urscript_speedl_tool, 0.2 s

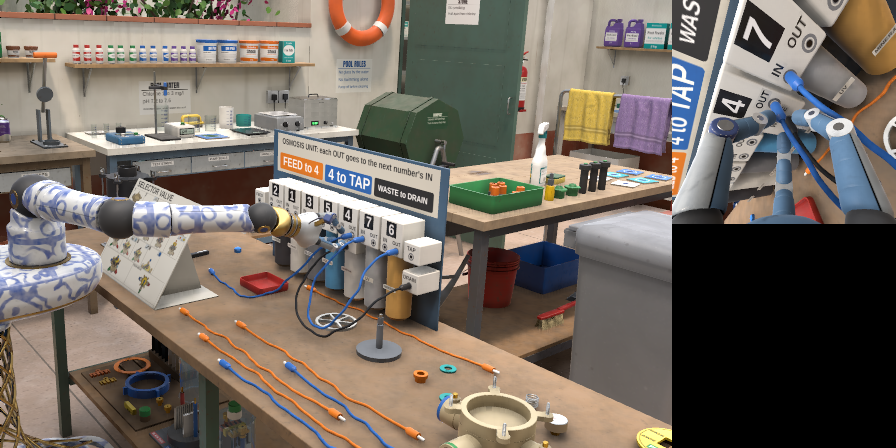R 23 537 1843, 74 34 58, -27 94 -21, 23, tips 0 -19 147, 17 10 147, -17 10 146. Base. Camera 741, 1 26 97, 100 -4 0

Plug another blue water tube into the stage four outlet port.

speedl(in_tool([0.000, 0.000, 0.000, 0.00, 0.00, 0.00]), a=5)
rq_move(213)
set_thumb([0.000, 0.000, 0.000])
set_index([0.000, 0.000, -0.006])
set_middle([0.000, 0.000, 0.000])
set_base([0.000, 0.000, 0.00])
